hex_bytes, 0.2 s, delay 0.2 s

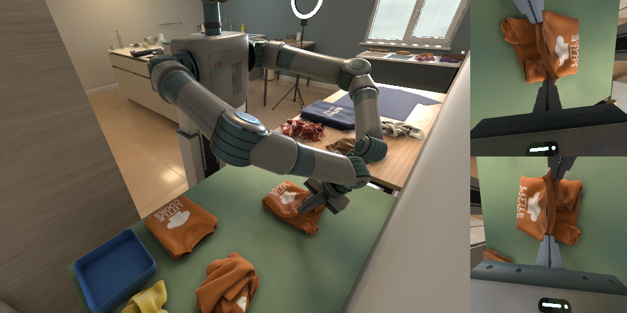R 218 608 527, -32 90 31, 64 44 -63, 2. L 320 608 639, -32 90 31, -64 -44 62, 2. Base. Camera 699, -2 57 82, 100 4 0

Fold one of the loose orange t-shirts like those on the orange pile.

8048BD862800800800FF17FD74E865800800800FFF800800800
